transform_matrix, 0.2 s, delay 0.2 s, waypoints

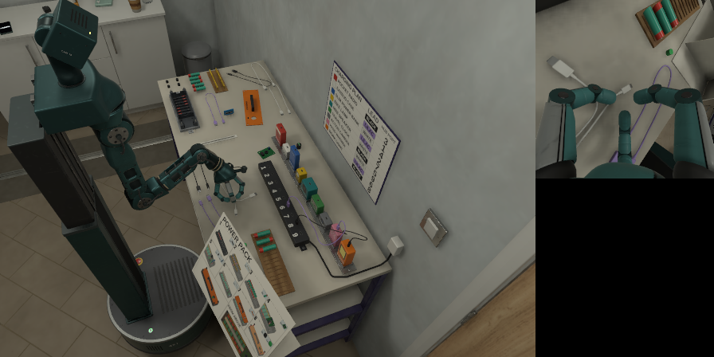R 416 -56 43, 10 -62 -78, -92 -36 17, 29, tips 0 -22 137, 19 11 136, -20 11 136. Base. Camera 204 -963 1298, 23 59 -77, 94 -35 1
matrix: 0.389 -0.916 0.099 0.416 -0.699 -0.363 -0.616 -0.056 0.600 0.170 -0.782 0.043; gripper: 0.029; thumb: 0.000 -0.022 0.137; index: 0.019 0.011 0.136; middle: -0.020 0.011 0.136
base: 0.000 0.000 0.000

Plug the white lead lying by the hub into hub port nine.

matrix: 0.389 -0.916 0.098 0.413 -0.700 -0.363 -0.616 -0.042 0.599 0.171 -0.782 0.061; thumb: 0.000 -0.023 0.137; index: 0.020 0.012 0.137; middle: -0.020 0.012 0.136
base: 0.000 0.000 -0.001
